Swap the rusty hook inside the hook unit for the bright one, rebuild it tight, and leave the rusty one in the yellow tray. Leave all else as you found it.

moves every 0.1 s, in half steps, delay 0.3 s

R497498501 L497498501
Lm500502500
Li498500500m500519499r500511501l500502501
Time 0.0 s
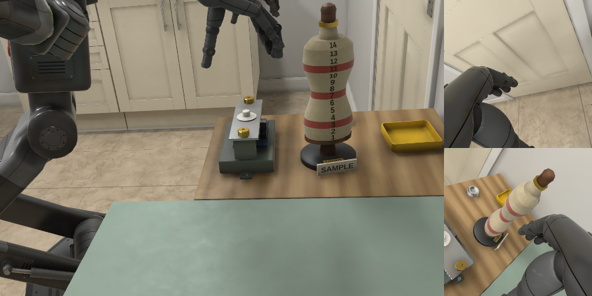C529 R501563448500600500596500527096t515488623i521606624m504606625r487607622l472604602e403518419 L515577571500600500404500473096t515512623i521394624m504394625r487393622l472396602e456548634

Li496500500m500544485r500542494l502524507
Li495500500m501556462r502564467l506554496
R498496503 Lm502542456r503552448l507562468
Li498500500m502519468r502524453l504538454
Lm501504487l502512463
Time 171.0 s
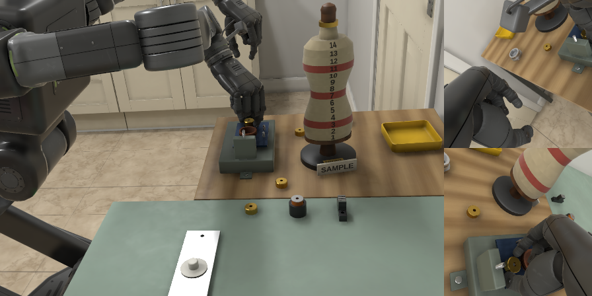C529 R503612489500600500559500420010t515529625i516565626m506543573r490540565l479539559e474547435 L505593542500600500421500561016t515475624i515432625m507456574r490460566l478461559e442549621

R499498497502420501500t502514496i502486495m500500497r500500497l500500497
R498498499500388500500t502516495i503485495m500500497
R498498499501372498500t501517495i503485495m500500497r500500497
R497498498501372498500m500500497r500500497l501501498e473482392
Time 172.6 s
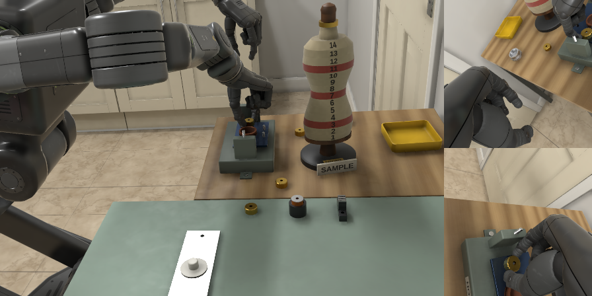C529 R503612489500600500577500564011t516529624i516565626m506544568r491540560l479540555e465543400 L505593542500600500421500561016t515475624i515432625m507456574r490460566l478461559e442549621

R498498499498628499500m500500502r500500502l500500502e537512608
R500498500498630499500i499500500l500499503
R498496499498632499500m500500502l500499504e525520615
R497500498497628501500t499501500i499499500m500500504r499500504l500499503e516500611
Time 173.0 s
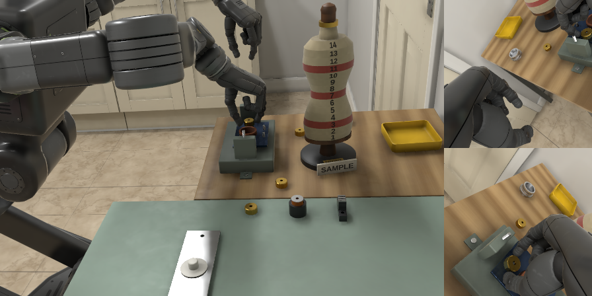C529 R503612489500600501600500498013t516527624i516567626m506544568r491540560l479540555e471546414 L505593542500600500421500561016t515475624i515432625m507456574r490460566l478461559e442549621

R497498498499598502500t500504500i500494500m500500504
R498496499498560499500
R497498498500520500500t500501500i500494500
R498498496500492500500t500501500i500497499
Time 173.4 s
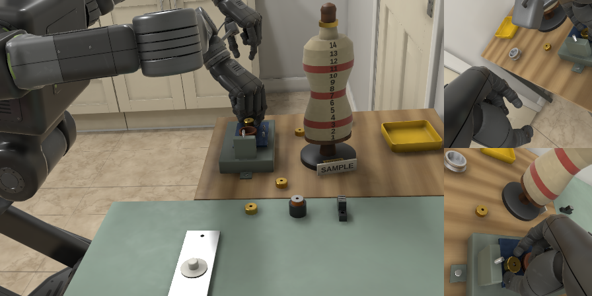C529 R503613489500600500566500425013t515528624i515567626m506544572r490540564l479539559e474547434 L505593542500600500421500561016t515475624i515432625m507456574r490460566l478461559e442549621

R499498497500452500500t501507498i501492497m500500499r500501499l501501499
R498498499500410500500t501513497i502488496m500500497r500500497l501500497
R498498499500382500500t501515496i502486496
R497498498500372500500m500500497r500500497l501500497
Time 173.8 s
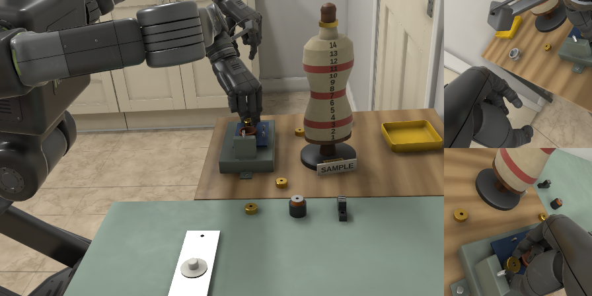C529 R503612489500600500557500418010t515528625i515563626m506544574r490540566l478539559e474547433 L505593542500600500421500561016t515475624i515432625m507456574r490460566l478461559e442549621

R497498498500370500500m500500497r500500497l501501497
R497498498500370500500m500500497e464490391
R497498498502376501500m500500497r500500497l500500498
R497498498502384501500i502485495m500500497r500501497l500500498
